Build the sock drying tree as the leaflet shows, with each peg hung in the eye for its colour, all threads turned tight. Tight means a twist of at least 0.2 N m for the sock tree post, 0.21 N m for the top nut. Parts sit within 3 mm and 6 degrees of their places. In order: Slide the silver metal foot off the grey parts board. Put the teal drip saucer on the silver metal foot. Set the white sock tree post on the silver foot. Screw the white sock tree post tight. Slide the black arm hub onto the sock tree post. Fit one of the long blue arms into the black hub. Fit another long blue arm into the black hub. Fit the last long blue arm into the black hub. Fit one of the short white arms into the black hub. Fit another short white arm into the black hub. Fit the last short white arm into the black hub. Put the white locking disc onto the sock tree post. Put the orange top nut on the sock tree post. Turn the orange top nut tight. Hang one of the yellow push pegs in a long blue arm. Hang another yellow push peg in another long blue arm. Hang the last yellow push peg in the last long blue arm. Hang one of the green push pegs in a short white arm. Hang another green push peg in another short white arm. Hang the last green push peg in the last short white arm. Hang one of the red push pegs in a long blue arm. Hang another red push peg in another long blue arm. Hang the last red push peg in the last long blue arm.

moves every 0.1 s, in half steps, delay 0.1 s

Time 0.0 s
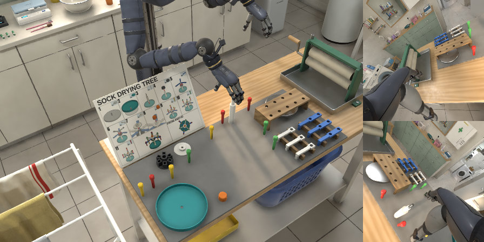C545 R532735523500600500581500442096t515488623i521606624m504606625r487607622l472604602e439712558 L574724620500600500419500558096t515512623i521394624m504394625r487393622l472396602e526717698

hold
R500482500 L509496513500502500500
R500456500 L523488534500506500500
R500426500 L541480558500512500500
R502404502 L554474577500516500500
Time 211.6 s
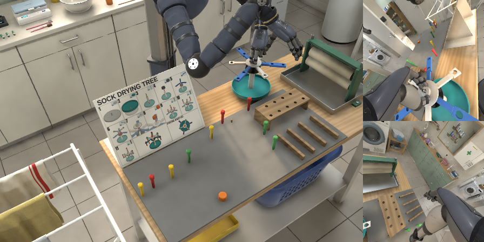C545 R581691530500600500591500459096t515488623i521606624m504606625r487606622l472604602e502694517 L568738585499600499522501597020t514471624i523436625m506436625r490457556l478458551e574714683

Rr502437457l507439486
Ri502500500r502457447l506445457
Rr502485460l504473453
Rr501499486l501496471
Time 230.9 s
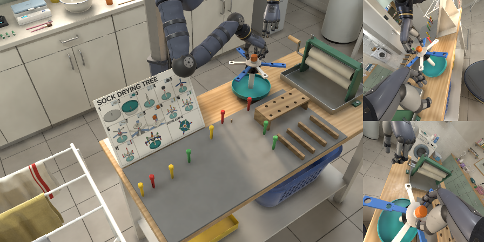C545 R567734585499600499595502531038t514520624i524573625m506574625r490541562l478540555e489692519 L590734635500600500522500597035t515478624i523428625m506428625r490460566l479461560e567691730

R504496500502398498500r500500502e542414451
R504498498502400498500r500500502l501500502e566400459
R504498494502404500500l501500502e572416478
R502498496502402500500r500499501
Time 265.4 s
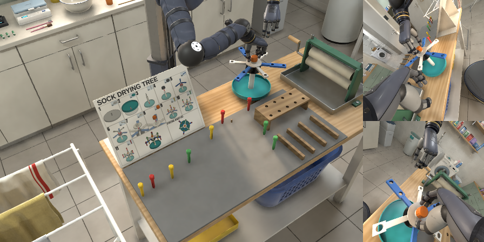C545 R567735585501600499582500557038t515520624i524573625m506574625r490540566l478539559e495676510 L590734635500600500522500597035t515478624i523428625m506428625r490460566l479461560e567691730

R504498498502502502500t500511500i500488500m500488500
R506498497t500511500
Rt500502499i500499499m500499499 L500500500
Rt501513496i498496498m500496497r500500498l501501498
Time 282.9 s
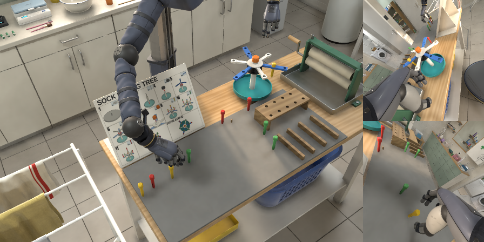C545 R471756454500600500600500490052t515513624i524580625m507580625r490540566l478539559e434687527 L590734635500600500522500597035t515478624i523428625m506428625r490460566l479461560e567691730

hold
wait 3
R504514500t500509500i499492500m500492500
R506528501t500512500i499488500m500488500
R504534500t500512500i500488500m500488500
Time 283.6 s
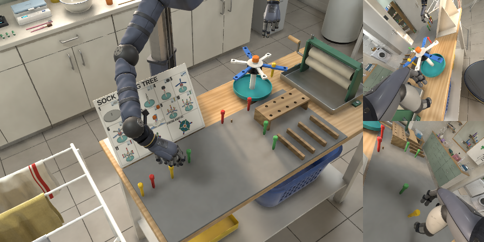C545 R472758454500600500600500490044t515517624i524576625m507576625r490540566l478539559e436688527 L590734635500600500522500597035t515478624i523428625m506428625r490460566l479461560e567691730

R500528500t500510500i500489500m500488500
R500516500t500510500i500489500m500489500
Rt500510500i500496500m500495500
Rt500503500i500495500m500496500
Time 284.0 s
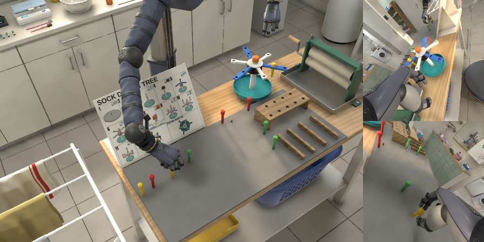C545 R472763454500600500600500490016t515530624i524562625m507561625r490540566l478539559e439689526 L590734635500600500522500597035t515478624i523428625m506428625r490460566l479461560e567691730

Ri500499500m500499500
R500496502500498498500t501503498i499496499m499496498r500500499
R505484514500494498500t501509497i499496499m499495498r500500497l500500497e477492508
R511470533500490500500t501511496i499495498l501500497
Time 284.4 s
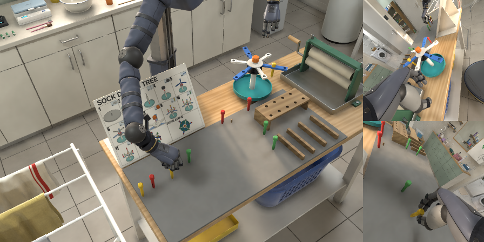C545 R472762455501600500600499491013t515531624i524560625m506560625r490540565l478539559e437689527 L590734635500600500522500597035t515478624i523428625m506428625r490460566l479461560e567691730

R520456566500480500500t501511497m500495498r500500497
R528450593500472498500i499494498r500500497l501501498
R533448607500468500500l501501498
R537448610500468500500r500500497l500500498
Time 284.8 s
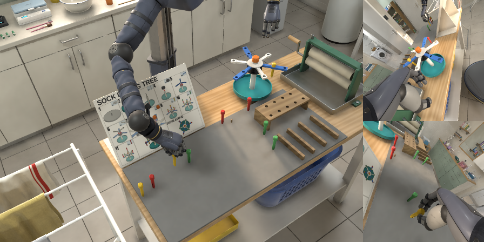C545 R477753470501600500600499507011t515533624i524560625m506559625r490540561l479540556e424687537 L590734635500600500522500597035t515478624i523428625m506428625r490460566l479461560e567691730

R539448610502468500500r500500497l500500498
R539448608502468498500
R539448606502464498500r500501498l500501498e472484524
R543450606502462500500e477480512
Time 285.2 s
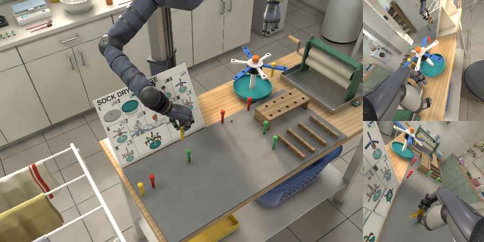C545 R486742493500600499595500531011t515533624i524560625m506559625r491540558l479540553e415684544 L590734635500600500522500597035t515478624i523428625m506428625r490460566l479461560e567691730

R551454607502460500500e490482497
R557456603502456500500t500509497r499501499l500501499e499486484
R564460600502452498500e515488465
R570462596502448498500
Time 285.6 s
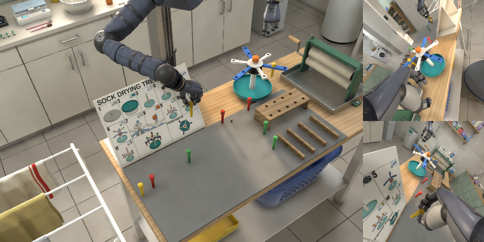C545 R497732516500600499581500558011t515533624i524560625m506559625r490541557l478542552e415680541 L590734635500600500522500597035t515478624i523428625m506428625r490460566l479461560e567691730

R578466593500444500500r500501499
R581470589500442500500
R572478572502450498500
R560484553502458498500
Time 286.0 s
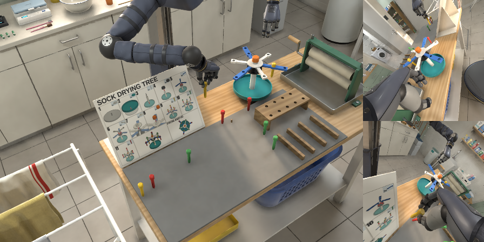C545 R513725535500600499551500586011t515533624i524560625m506559625r490542556l478542551e428676524 L590734635500600500522500597035t515478624i523428625m506428625r490460566l479461560e567691730

R554486545500462498500
R551488540500464498500e586508457
R553490541500464500500e590544480
R557490541500464500500e599562496
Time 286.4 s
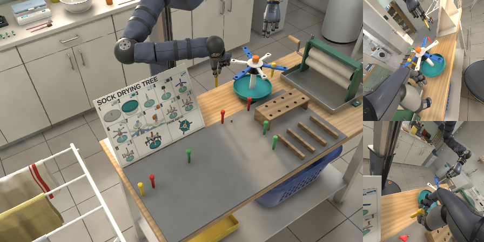C545 R524722545500600500525500597011t515533624i524560625m506559625r490542556l478542551e446678514 L590734635500600500522500597035t515478624i523428625m506428625r490460566l479461560e567691730

R561490541500462498500
R572490552502452498500
R587486566500440500500
R594484572500436500500e677528523
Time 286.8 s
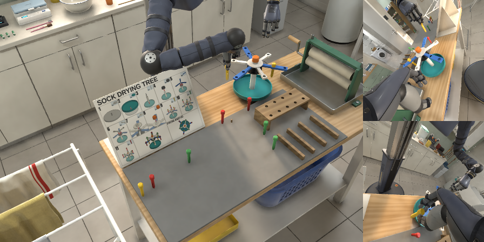C545 R538720556501600501492500600011t515533624i524560625m506559625r490542556l478542551e475691517 L590734635500600500522500597035t515478624i523428625m506428625r490460566l479461560e567691730

R589486568500440500500e657488515
R560498545498458500500e604472505
R530512523500478498500e552476498
R507514509502492498500e516488497
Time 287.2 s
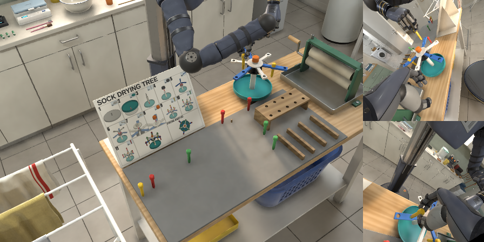C545 R554719568500600499456501590011t515533624i524560625m506559625r490542556l478542551e499688519 L591734635500600500522500597035t515478624i523428625m506428625r490460566l479461560e567691730

hold
hold
hold
hold
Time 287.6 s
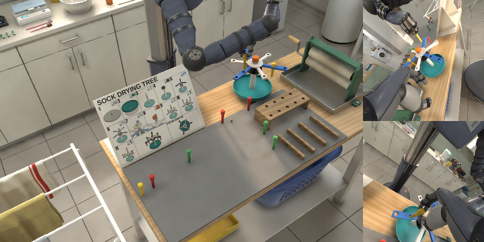C545 R554721568501600500454500589011t515533624i524560625m506559625r490542556l478542551e499687519 L590734635500600500522500597035t515478624i523428625m506428625r490460566l479461560e567691730

hold
R498502500500500504500
R498504498501502506500e504492494
R500510498e503488490
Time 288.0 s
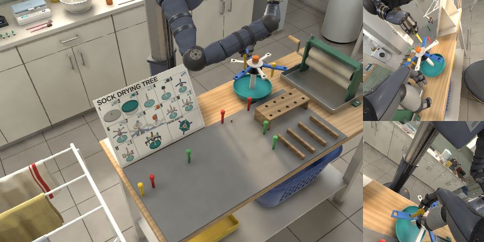C545 R554721569499600500454499589011t515533624i524560625m506559625r490542556l478542551e500687518 L590734635500600500522500597035t515478624i523428625m506428625r490460566l479461560e567691730

R500514500502500502500e499490492
R500514500
R500512500
R498512500
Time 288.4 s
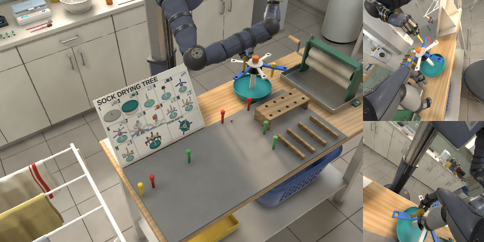C545 R555724568497600502454497589011t515533624i524560625m506559625r490542556l478542551e499686518 L590734635500600500522500597035t515478624i523428625m506428625r490460566l479461560e567691730

R498510500
R500506500
hold
hold
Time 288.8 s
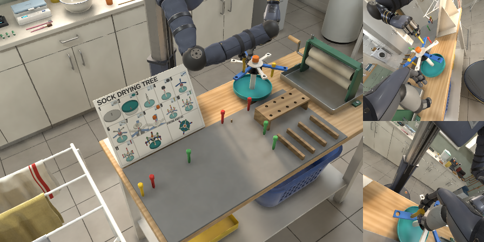C545 R554725568497600502455497589011t515533624i524560625m506559625r490542556l478542551e499686518 L590734635500600500522500597035t515478624i523428625m506428625r490460566l479461560e567691730

hold
R498518500
R498538500
R498552500
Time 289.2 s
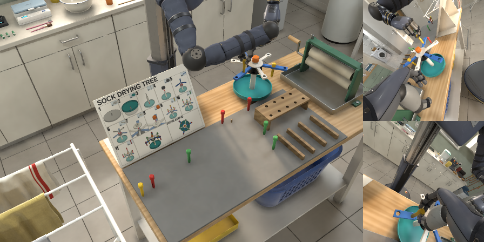C545 R554729568497600502454497589011t515533624i524560625m506559625r490542556l478542551e499687518 L590734635500600500522500597035t515478624i523428625m506428625r490460566l479461560e567691730

R500554500
R500542502
R500528500
R500514500
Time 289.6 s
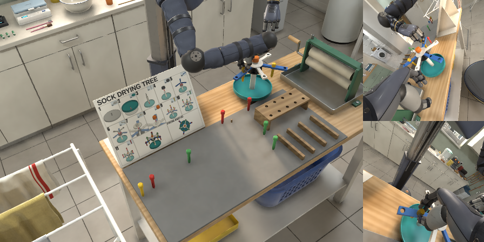C545 R554738568497600502455497589011t515533624i524560625m506559625r490542556l478542551e498690520 L590734635500600500522500597035t515478624i523428625m506428625r490460566l479461560e567691730

hold
hold
hold
Re497508506
Re494524520
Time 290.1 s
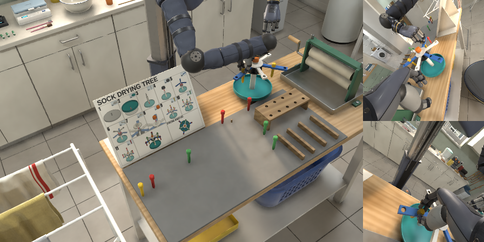C545 R554739568497600502455497589011t515533624i524560625m506559625r490542556l478542551e497691521 L590734635500600500522500597035t515478624i523428625m506428625r490460566l479461560e567691730

Re491538531
Re491542537
Re492542542
Rt500509498i499493498m500496499e494540544
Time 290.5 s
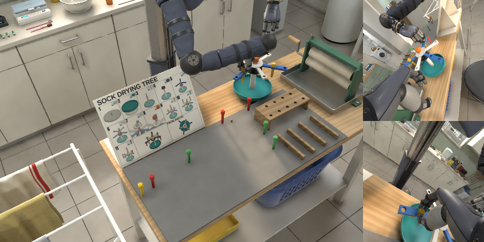C545 R554739568497600502455497589011t515533624i524560625m506559625r490542556l478542551e496700528 L590734635500600500522500597035t515478624i523428625m506428625r490460566l479461560e567691730

Re497528532
hold
hold
hold
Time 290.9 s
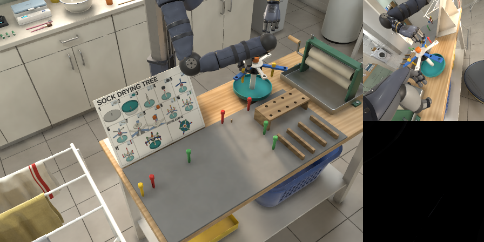C545 R554739569497600502455497589012t514532624i524559625m506559625r490542556l478542551e495703533 L590734635500600500522500597035t515478624i523428625m506428625r490460566l479461560e567691730

Rt501506499i499496499m500497499
R500498500t500502500i500499500m500499500e501494490
Rt500499500i500501500m500501500e501492490
Rt500498500i500503500m500503500
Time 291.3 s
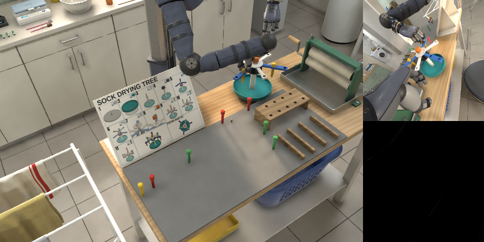C545 R554739568497600501454497589013t514531625i524559625m506559625r490542556l478542551e495702531 L590734635500600500522500597035t515478624i523428625m506428625r490460566l479461560e567691730

Rt500497500i500504500m500504500
R498496498t500495500i500506500m500507500r500500501l500500501
R496476496500504500500t501487500i500514500m500514500r500500503l500498503
R491460489500508500500t501485500i500517500m500517500r500499503l500499503
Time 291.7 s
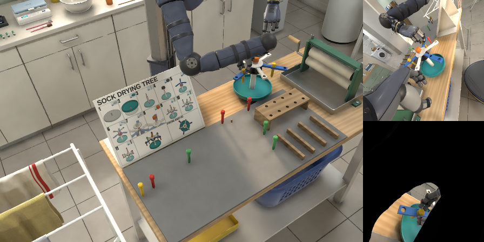C545 R554738568497600502455497589023t514527625i524565625m506565625r490542557l478542552e495702531 L590734635500600500522500597035t515478624i523428625m506428625r490460566l479461560e567691730

R471470465500522500500r500498507l501498505
R449490437500540500500l500500503
R431506418502552500500r500500504l500500503
R422514407500558500500r500500502l500500502
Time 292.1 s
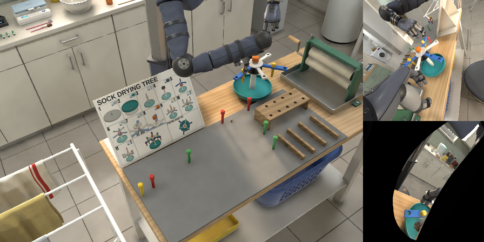C545 R547733559498600502475498597051t515514625i524580625m506580625r490540564l478540557e478699524 L591734635500600500522500597035t515478624i523428625m506428625r490460566l479461560e567691730

R420516405500562500500r500500502
R422516405500562500500e359450486
R424516407498560500500l501500501e370448499
R424516407498560500500e381448512
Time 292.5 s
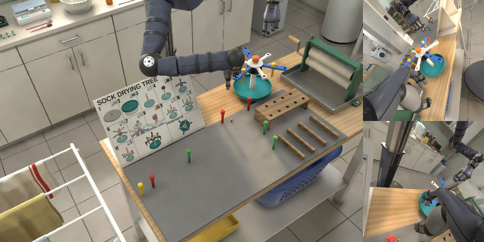C545 R530737538499600503521497598052t515513625i524580625m506580625r490540566l478540558e448688520 L590734635500600500522500597035t515478624i523428625m506428625r490460566l479461560e567691730

R422516405498562500500l500499501e393458527
R420518403500562502500l500499501
R420518405500560502500
R422518405498560502500
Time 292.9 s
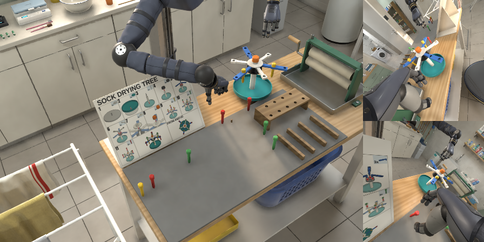C545 R513740518501600503562497579052t515513625i524580625m506580625r490540566l479539560e428682528 L590734635500600500522500597035t515478624i523428625m506428625r490460566l479461560e567691730

R422518407498562502500
R422518407498562502500
R420518407500562502500
R420518405500562502500
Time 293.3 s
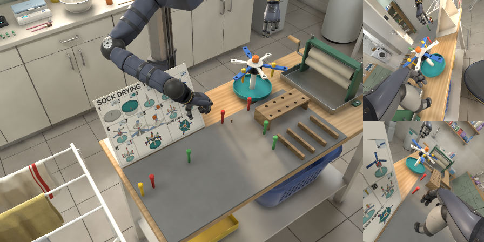C545 R496743498501600502590498543052t515513625i524580625m506580625r490540566l479539560e420684538 L590734635500600500522500597035t515478624i523428625m506428625r490460566l479461560e567691730

R422520405500562502500
R422520407500562502500e493506515
R422520407500562502500e497504508
R424520407498562502500e504504500
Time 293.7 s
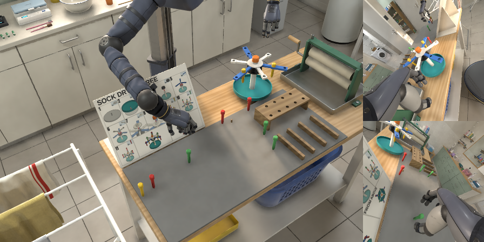C545 R479746477501600501600499498052t515513625i524580625m506580625r490540566l479539560e418685541 L590734635500600500522500597035t515478624i523428625m506428625r490460566l479461560e567691730

R424520407498562502500
R424520407500560502500
R424520407500562502500
R424520407500562502500
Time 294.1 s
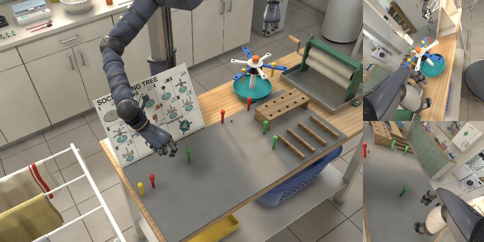C545 R462750456501600500589499454052t515513625i524580625m506580625r490540566l479539560e421685538 L590734635500600500522500597035t515478624i523428625m506428625r490460566l479461560e567691730

R427520411500560502500
R435520418500554502500
R451522440500540502500
R471524465500524502500
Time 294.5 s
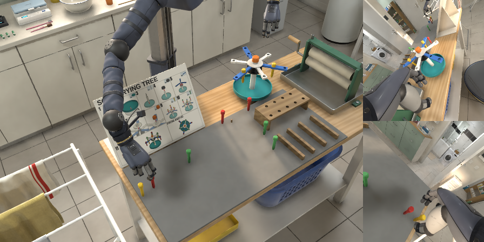C545 R446753438500600500563500422052t515513625i524580625m506580625r490540566l479539560e428684530 L590734635500600500522500597035t515478624i523428625m506428625r490460566l479461560e567691730

R489518487500512502500
hold
hold
R500502502
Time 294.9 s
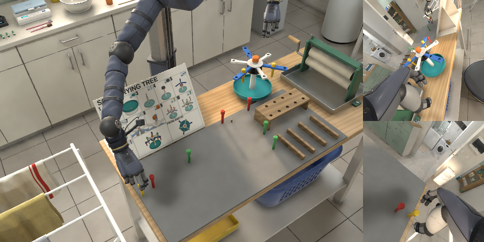C545 R444756435500600500556500417052t515513625i524580625m506580625r490540566l479539560e430685529 L590734635500600500522500597035t515478624i523428625m506428625r490460566l479461560e567691730

hold
hold
hold
hold
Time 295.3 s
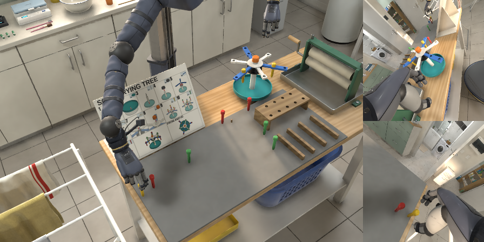C545 R444756435500600500556500417052t515513625i524580625m506580625r490540566l479539560e430685529 L590734635500600500522500597035t515478624i523428625m506428625r490460566l479461560e567691730

R504516500t500508500i500492500m500491500
R506530499t500512500i500488500m500488500
R506534499t500512500i500488500m500488500
R502528498t500511500i500488500m500487500
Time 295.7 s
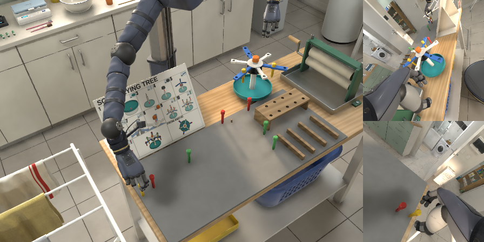C545 R445760435500600500557500418035t515521625i524571625m506571626r490540566l479539560e434687527 L590734635500600500522500597035t515478624i523428625m506428625r490460566l479461560e567691730

R500516500t500511500i500488500m500489500
R500504502t500510500i500494500m500494500
R500500502t500504500i500495500m500496500
Rt500501499m500498499
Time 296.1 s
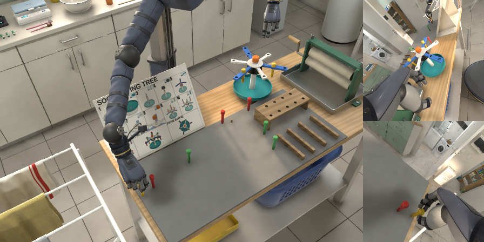C545 R445763435500600500557500418013t515532625i524561626m506560626r490540566l479539560e435687526 L590734635500600500522500597035t515478624i523428625m506428625r490460566l479461560e567691730

Rt501505498i499495499m500495498r500500499l500500499
R500496500t501510496i499495498m500494497r500500497l501500497
R500466500t502512497i499495498
R500432502500498498500t501512497i499494498m499494498r500500497l501501497e448474518
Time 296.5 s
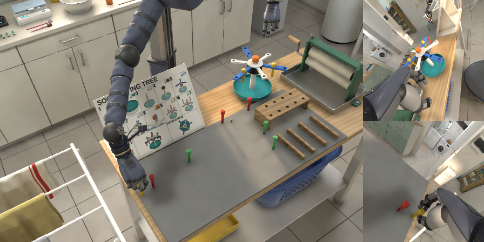C545 R445762435500600500556500417011t515532624i524559626m507559625r490540564l479539558e433686527 L590734635500600500522500597035t515478624i523428625m506428625r490460566l479461560e567691730

R509402515500492498500r500500497l501500497e434462524
R521390532500484500500e431458532
R538400553500472500500r500500497l500500498e438468539
R554422575500460498500e450482544
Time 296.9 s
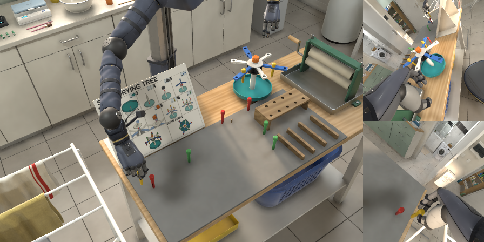C545 R448741439500600499563500423011t515532624i524559626m506558625r490540561l479539555e419679534 L590734635500600500522500597035t515478624i523428625m506428625r490460566l479461560e567691730

R564454592498450496500r500501497l500500498e462498547
R570480600498444496500
R571500604499442494500r500501498l500501498
R573506607499442492500
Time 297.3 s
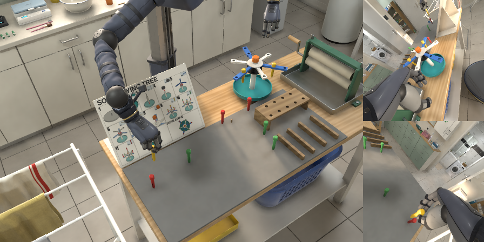C545 R462733459502600498587498451011t515532624i524558626m506558625r490541558l479539553e413680544 L590734635500600500522500597035t515478624i523428625m506428625r490460566l479461560e567691730

R575510607499442492500r499501498
R575510605501442492500e498514520
R573508605501442490500r499501499l500501499e501510512
R573506605501442490500e503510506
